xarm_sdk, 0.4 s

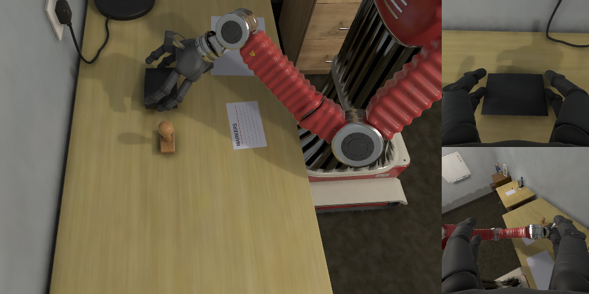R 387 27 428, 23 89 -39, 91 -34 -24, 126, tips 18 -74 147, 18 74 147, -18 74 147, -18 -74 147. L 653 149 38, 75 1 -66, 0 -100 -1, 100, tips 18 58 147, 18 -58 147, -18 -61 146, -18 61 146. Camera 579 714 730, -8 -49 -87, -100 8 5
right.set_servo_cartesian([386.6, 27.2, 428.3, -148.7, -62.8, 41.0])
right.set_gripper_position(850)
right.move_thumb(18.4, -73.8, 146.7)
right.move_index(18.4, 73.7, 146.7)
right.move_middle(-18.4, 73.7, 146.7)
right.move_ring(-18.4, -73.6, 146.7)
left.set_servo_cartesian([652.6, 149.0, 38.1, -179.4, -48.5, -0.4])
left.set_gripper_position(671)
left.move_thumb(18.4, 57.9, 146.7)
left.move_index(18.4, -57.6, 147.2)
left.move_middle(-18.4, -61.3, 145.8)
left.move_ring(-18.4, 61.2, 145.8)

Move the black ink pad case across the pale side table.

right.set_servo_cartesian([386.4, 27.2, 428.3, -148.7, -62.8, 41.0])
left.set_servo_cartesian([652.6, 148.7, 61.2, -179.4, -48.4, -0.4])
left.set_gripper_position(674)
left.move_thumb(18.4, 58.2, 146.8)
left.move_index(18.4, -58.3, 147.1)
left.move_middle(-18.4, -53.7, 146.5)
left.move_ring(-18.4, 53.6, 146.5)
